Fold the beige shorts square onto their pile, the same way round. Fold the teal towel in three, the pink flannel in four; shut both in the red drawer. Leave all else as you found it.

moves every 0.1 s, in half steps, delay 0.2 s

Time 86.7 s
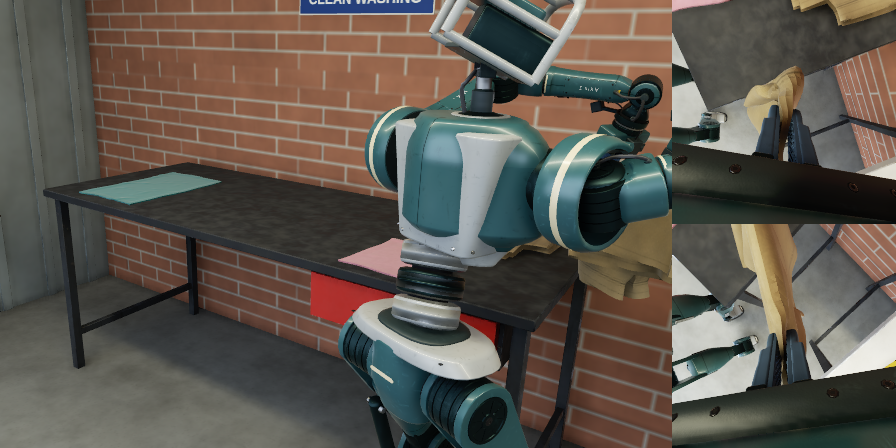C516 R671561548485593534592501539008e671518455 L654562587485593534592501539010e593508600

hold
hold
hold
hold
hold
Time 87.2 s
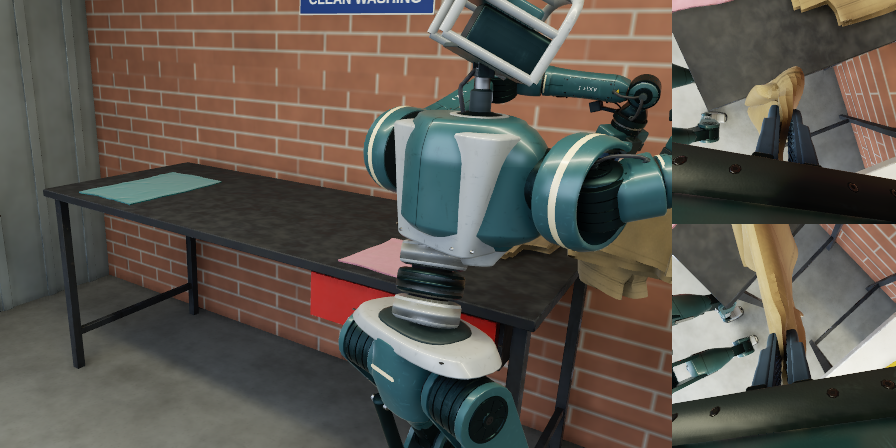C516 R671561548485593534592500539008e671518455 L654562588485593534592501539010e593508600

hold
hold
R501500510502504500500 L505500511502502496500
R502502520504508500500 L512500523505506494500
R501502524504510500500 L515500532507508493500
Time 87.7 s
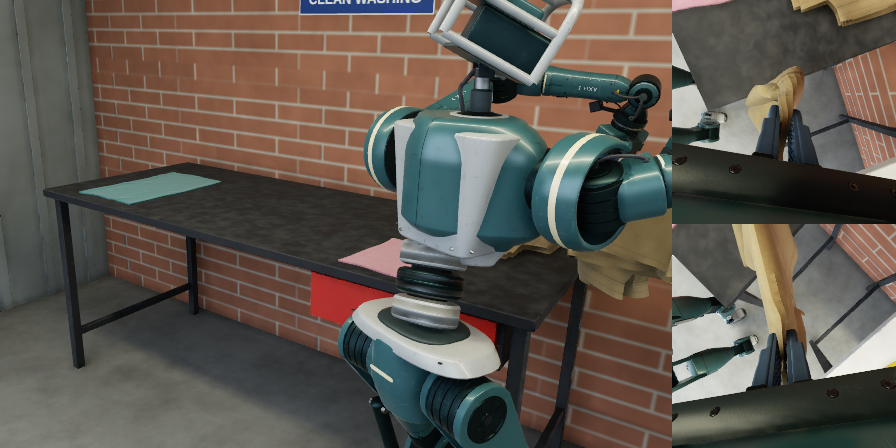C516 R671561548485593534592500538008e671518455 L654562588485593534592500539010e593508600

R501500528504510500500 L516502534507508491500
R501502530504512500500 L518502536509508489500
R502502532506514501500 L518500540509508487500
R504502537506514503500 L520500540509510487500
R504500539508514501500 L521500543509510487500
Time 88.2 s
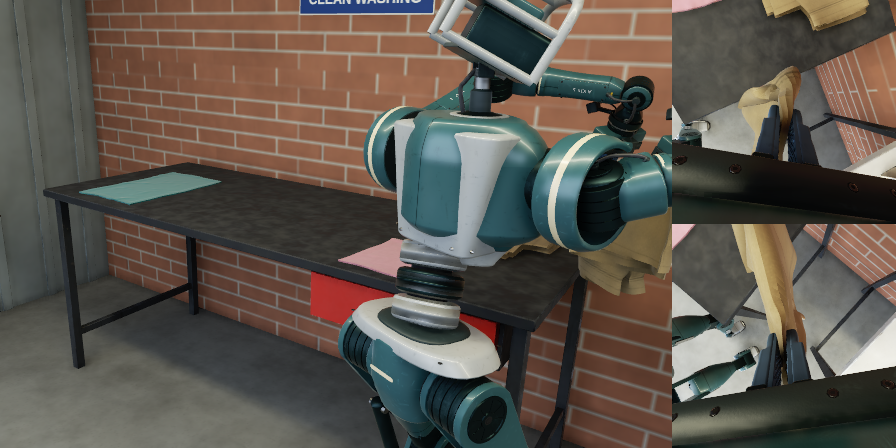C516 R671561556489591539596499529008e672518459 L658562597496591541594490532010e591508603

R502502540508514501500 L523502547509510487500
R502502540508516501500 L525502547508512485500
R503502545508516499500e497490528 L525502547508512483500
R503502547508516499500e497488530 L525502549508512483500
R501500548508518501500e497492532 L527502551508512483500
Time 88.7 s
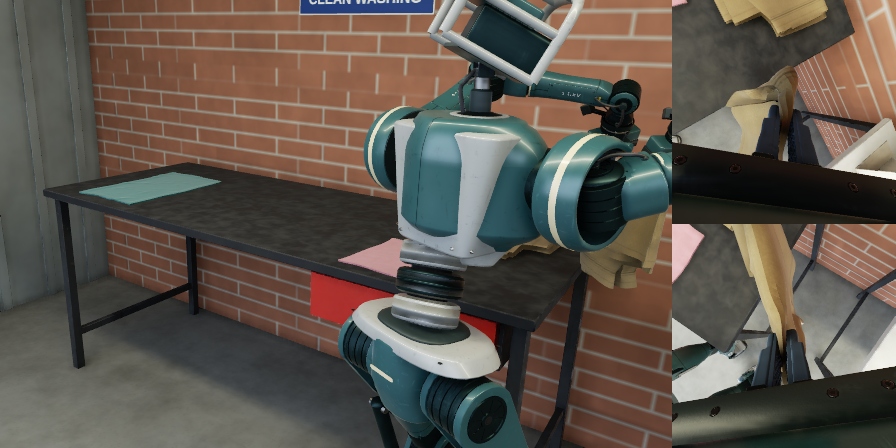C516 R672562567493588547599499516008e672518466 L665563609512587548595475520010e587509608

R503502549508518499500e497494532 L529502551508514481500
R502502551510518499500e496494534 L529502551508514481500
R502500553510518499500e494494536 L529500551508512481500
R502502553508518499500e492492539 L528502553506512479500
R504502553508518497500 L528502553504514478500
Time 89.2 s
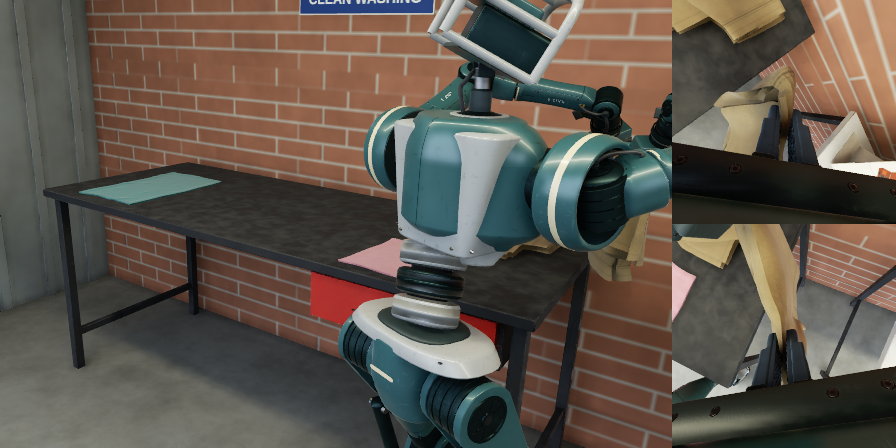C516 R673563581502584554600498499008e671516475 L673563624532579552591459507010e583511615

R502500553510518497500 L529500551504514478500
R502502555510518497500 L529502551506514479500
R504504555508518497500 L529502551504512480500
R502502555508518497500 L529502551502512480500
R502502555508518497500e479492548 L529500549502514478500
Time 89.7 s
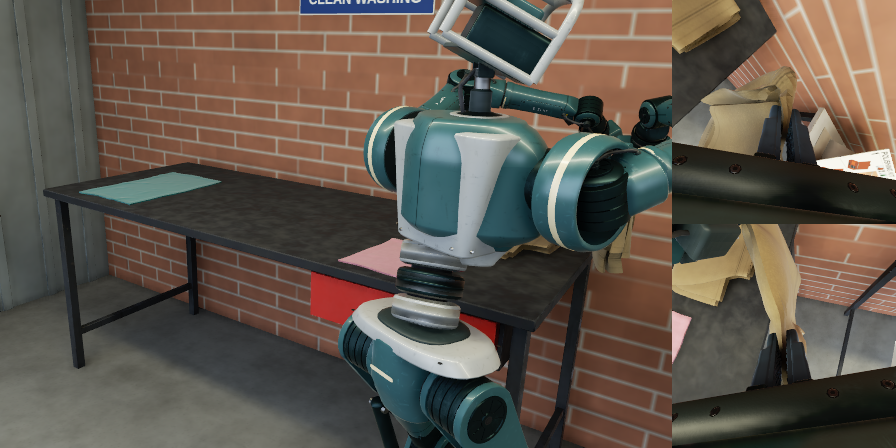C516 R674564596513579559598497483008e669514487 L681564638553568550581442493008e577516622

R502502553508518497500e476492550 L527500547502514478500
R504500553508518497500e476496550 L527502545502512480500
R504500551508518497500 L527502545500512480500
R502502551508516497500 L525500543500512480500
R503502549507516495500 L523500543500512482500
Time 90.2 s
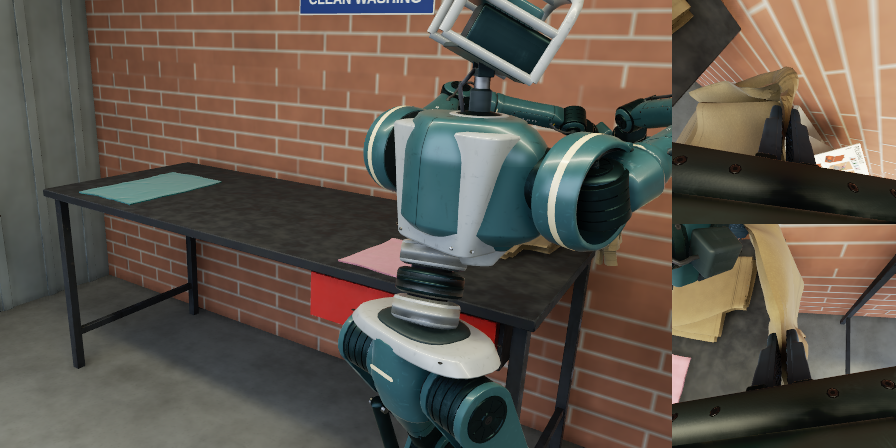C516 R675564611525575562594496466008e663513501 L689565651571556543567428484006e575523626

R503502547507516495500 L522500541500510482500
R503500545507514495500 L522500539498510482500
R503502543506514497500 L522502535498510484500
R504502541504514496500 L521500532498510486500
R504500537504512496500 L519498530500508486500
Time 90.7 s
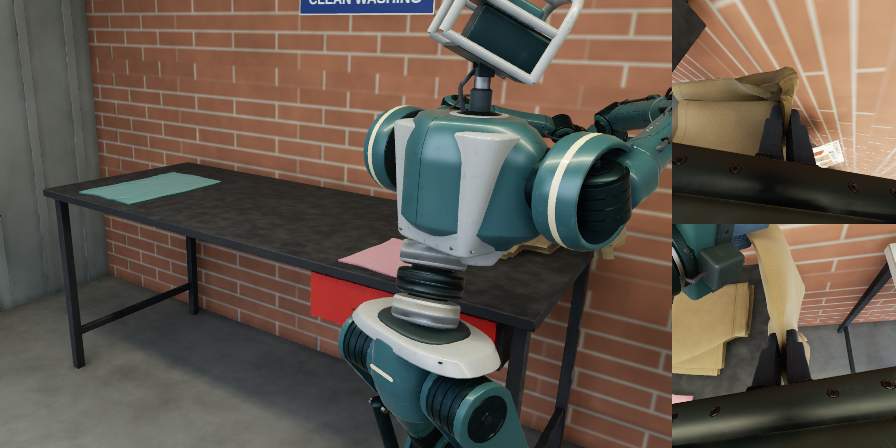C516 R676565623535570562589495455008e656516515 L695565661582545535554418479006e575531628

R502500534504510496500 L517496530500508486500
R503500530504510496500 L517496526500508486500
R503500526502510496500 L514500524501506488500
R500500514 L506502515
R500500502502502498500 L502500504500500498500
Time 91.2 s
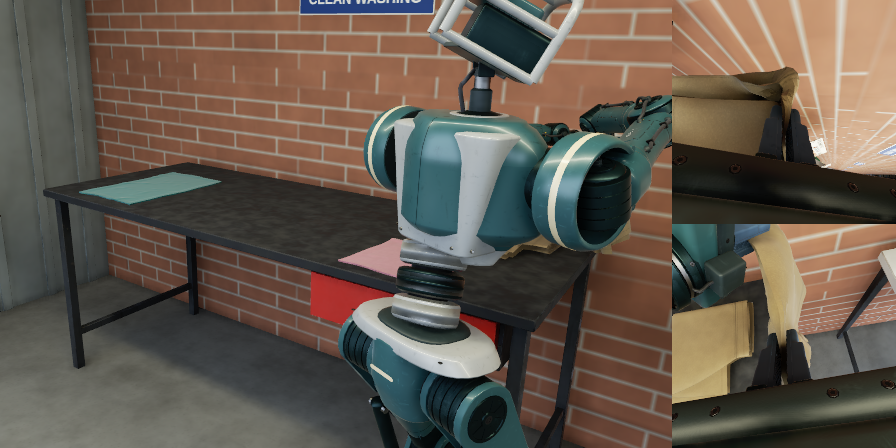C516 R677565633544567561583495445008e648522526 L700565669590535526541412477006e580543626

hold
hold
hold
hold
hold
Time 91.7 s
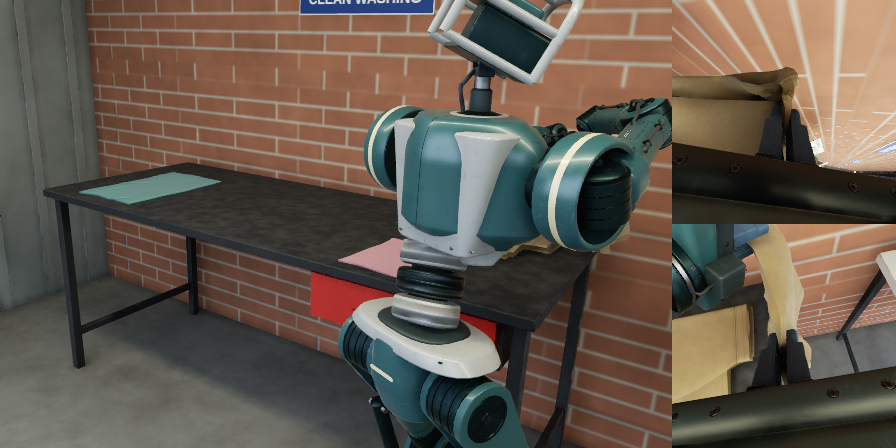C516 R677566635546565560582495443008e646523528 L700566671591533525539411477006e582546624

hold
hold
hold
hold
R500500500 L500502500
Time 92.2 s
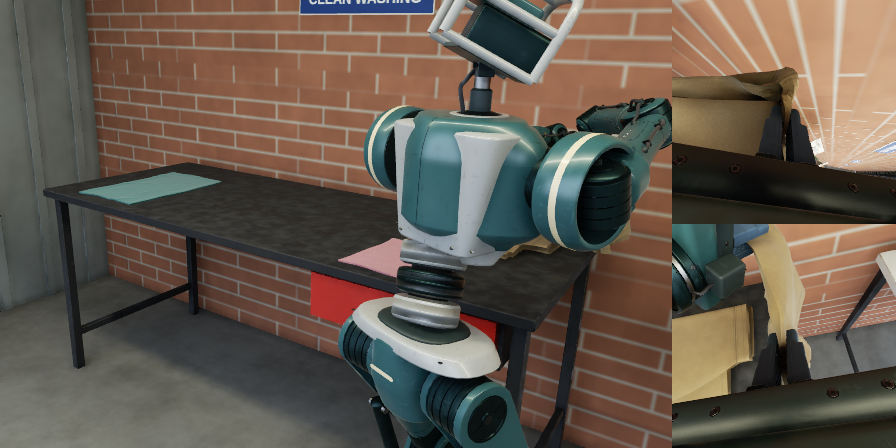C516 R677566635546565560582495443008e646523528 L700566671591533525539411477006e582546624

R500510500e496506502 L500512500e502512498
R498524500e496520502 L502526500e502526498
R498538500e498534500 L502540500e502538498
R500548500e500542500 L500548502e502546498
R500544500e500540500 L500544502e502544498
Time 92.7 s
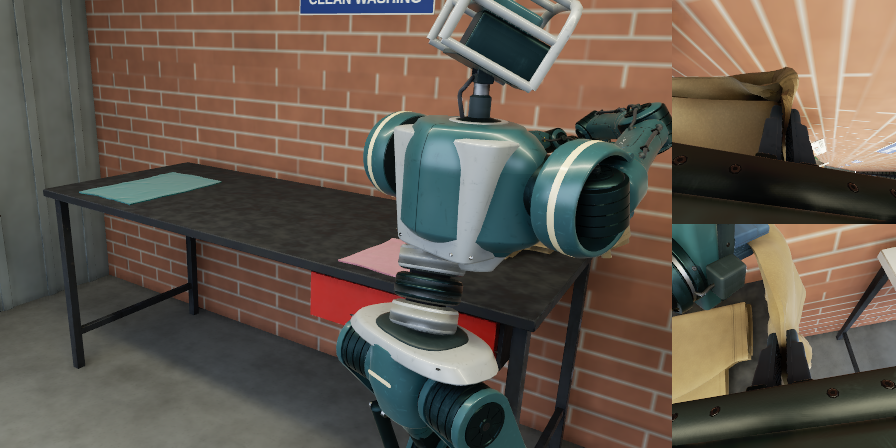C516 R677570635546566560582495443008e645525528 L700570671591533525539411477006e582548624

R500536500e500536498 L500538500e502540498
R498532498e500534498 L500532498e500536500
R498538498e500538498 L500538500e502540500
R500542498e500542500 L500542502e502544498
R500542500e500542500 L500544500e502544498
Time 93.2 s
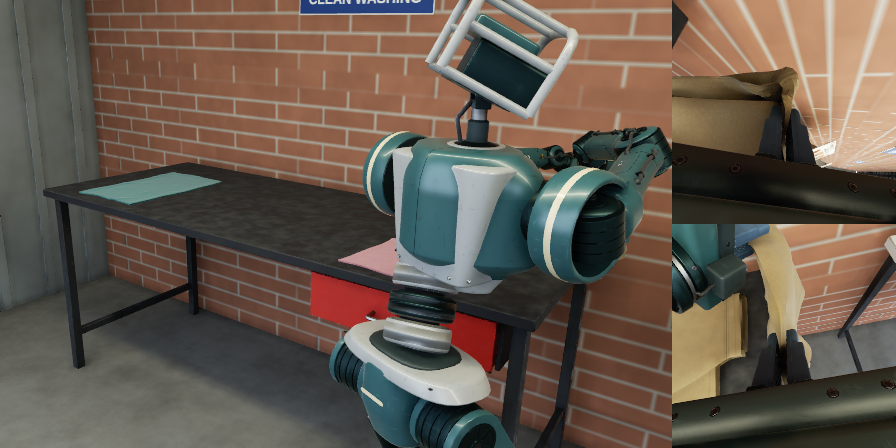C516 R677581635546565560582495443008e645536528 L700581671591533525539411477006e582560624

R500536500e500538500 L500538500e502540498
R498534498e500534500 L500534500e502536498
R498534498e500536498 L500536500e502538498
R500532500e500536498 L500532500e502538500
R500522500e498530500 L500522502e500530500
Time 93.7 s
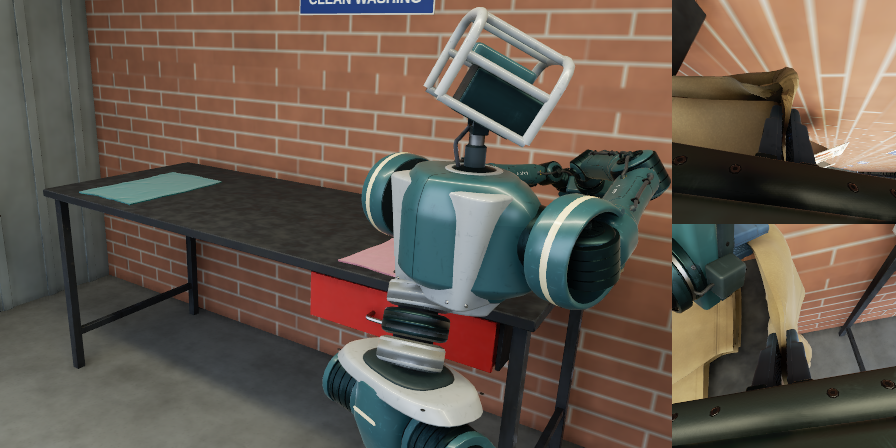C516 R677593635546565560582495443008e645547528 L700593671591533525539411477006e582571624

L500510500
L500500500
hold
hold
hold
